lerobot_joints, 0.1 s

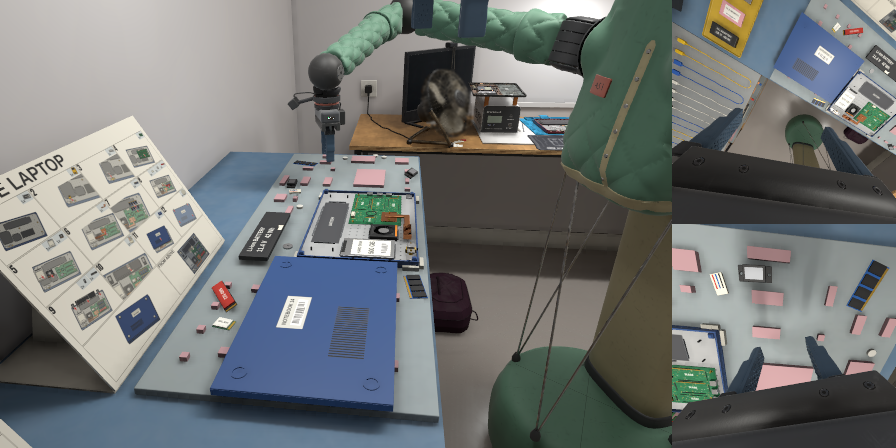R joints 104 54 -112 110 94 -76 53, 735 -288 85, 0 1 -100, 2 -100 -1, 59. L joints 121 61 -96 94 -74 109 -145, 740 462 445, 0 0 -100, 0 -100 0, 110. Torso joints 648. Base. Camera 921 911 467, -15 -89 -44, -98 18 -1
{"right_j1.pos": 104.3, "right_j2.pos": 54.2, "right_j3.pos": -112.5, "right_j4.pos": 110.1, "right_j5.pos": 94.1, "right_j6.pos": -76.4, "right_j7.pos": 52.9, "right_grip.pos": 54, "left_j1.pos": 120.5, "left_j2.pos": 61.2, "left_j3.pos": -95.9, "left_j4.pos": 94.1, "left_j5.pos": -73.7, "left_j6.pos": 109.4, "left_j7.pos": -145.0, "left_grip.pos": 100, "t1.pos": 647.7, "forward.pos": 0.0, "left.pos": 0.0, "turn_left.pos": 0.0}

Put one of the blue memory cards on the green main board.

{"right_j1.pos": 104.0, "right_j2.pos": 57.2, "right_j3.pos": -112.2, "right_j4.pos": 107.2, "right_j5.pos": 94.0, "right_j6.pos": -77.5, "right_j7.pos": 58.9, "right_grip.pos": 53, "left_j1.pos": 120.5, "left_j2.pos": 61.2, "left_j3.pos": -95.9, "left_j4.pos": 94.1, "left_j5.pos": -73.7, "left_j6.pos": 109.4, "left_j7.pos": -145.0, "left_grip.pos": 100, "t1.pos": 647.6, "forward.pos": 0.0, "left.pos": 0.0, "turn_left.pos": 0.0}
